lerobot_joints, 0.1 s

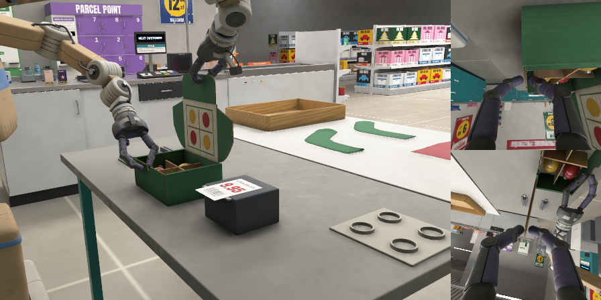R joints 102 20 -106 64 -33 38 -26, 550 -33 281, 12 76 -64, -98 1 -17, 6, tips 0 -11 146, 0 12 147. L joints 81 27 -111 90 -24 12 -27, 401 27 72, 0 -71 -71, 100 -1 0, 7, tips 0 11 146, 0 -12 147. Torso joints 528. Base. Camera 27 -927 358, 53 81 -24, 83 -55 -3
{"right_j1.pos": 102.2, "right_j2.pos": 19.9, "right_j3.pos": -105.9, "right_j4.pos": 63.9, "right_j5.pos": -32.7, "right_j6.pos": 38.2, "right_j7.pos": -26.4, "right_grip.pos": 5, "right_thumb_x.pos": 0.0, "right_thumb_y.pos": -11.1, "right_thumb_z.pos": 146.2, "right_index_x.pos": 0.0, "right_index_y.pos": 12.0, "right_index_z.pos": 146.6, "left_j1.pos": 80.9, "left_j2.pos": 26.9, "left_j3.pos": -111.4, "left_j4.pos": 89.8, "left_j5.pos": -24.2, "left_j6.pos": 12.4, "left_j7.pos": -26.6, "left_grip.pos": 5, "left_thumb_x.pos": 0.0, "left_thumb_y.pos": 11.4, "left_thumb_z.pos": 145.9, "left_index_x.pos": 0.0, "left_index_y.pos": -11.9, "left_index_z.pos": 146.7, "t1.pos": 528.1, "forward.pos": 0.0, "left.pos": 0.0, "turn_left.pos": 0.0}

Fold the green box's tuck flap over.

{"right_j1.pos": 102.2, "right_j2.pos": 19.9, "right_j3.pos": -105.9, "right_j4.pos": 63.9, "right_j5.pos": -32.7, "right_j6.pos": 38.2, "right_j7.pos": -26.4, "right_grip.pos": 0, "right_thumb_x.pos": 0.0, "right_thumb_y.pos": -6.1, "right_thumb_z.pos": 146.2, "right_index_x.pos": 0.0, "right_index_y.pos": 7.0, "right_index_z.pos": 146.6, "left_j1.pos": 80.9, "left_j2.pos": 26.9, "left_j3.pos": -111.4, "left_j4.pos": 89.8, "left_j5.pos": -24.2, "left_j6.pos": 12.4, "left_j7.pos": -26.6, "left_grip.pos": 0, "left_thumb_x.pos": 0.0, "left_thumb_y.pos": 6.3, "left_thumb_z.pos": 145.9, "left_index_x.pos": 0.0, "left_index_y.pos": -6.9, "left_index_z.pos": 146.7, "t1.pos": 528.1, "forward.pos": -0.1, "left.pos": 0.0, "turn_left.pos": 0.0}
